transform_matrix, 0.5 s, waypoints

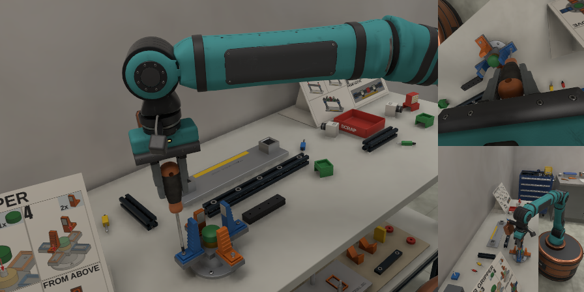R 447 695 222, 0 0 -100, 30 95 0, 31. Camera -116 944 620, 75 -47 -47, -57 -81 -9
matrix: -0.954 0.300 0.001 0.447 0.300 0.954 0.000 0.695 -0.001 0.000 -1.000 0.222; gripper: 0.031

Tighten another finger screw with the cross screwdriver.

matrix: -0.578 -0.816 0.000 0.447 -0.816 0.578 -0.003 0.695 0.003 -0.002 -1.000 0.222; gripper: 0.022
